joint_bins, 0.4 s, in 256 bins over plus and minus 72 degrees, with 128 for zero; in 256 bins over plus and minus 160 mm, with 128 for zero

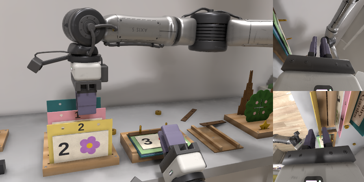R joints 87 4 -87 69 -94 92 11, 584 48 154, -1 0 -100, 80 -59 -1, 24. L joints -2 5 -39 108 11 22 81, 417 -41 105, 66 -49 57, -46 34 82, 13. Torso joints 360. Base. Camera 213 406 343, 53 -80 -28, -83 -56 4

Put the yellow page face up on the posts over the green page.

128 126 128 125 128 128 127 65 128 128 128 128 128 128 128 35 128 128 128 128
